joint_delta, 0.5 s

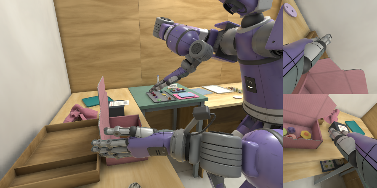R joints 133 16 -111 132 73 -99 150, 382 -43 171, 0 0 -100, 82 -57 0, 29, tips 55 104 74, 27 143 97, 4 153 102, -18 145 97. L joints 39 43 -15 97 106 -23 53, 588 189 205, 32 -93 17, -90 -25 35, 30, tips 55 -104 75, 27 -143 97, 4 -154 102, -18 -145 97. Torso joints 432. Base. Camera 598 546 387, -13 -94 -30, -99 15 -4

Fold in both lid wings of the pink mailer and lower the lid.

Rt500499501i500500500m500500500r500500500 L539494456500449541547501i500500499m500500500r500500500 B500500500
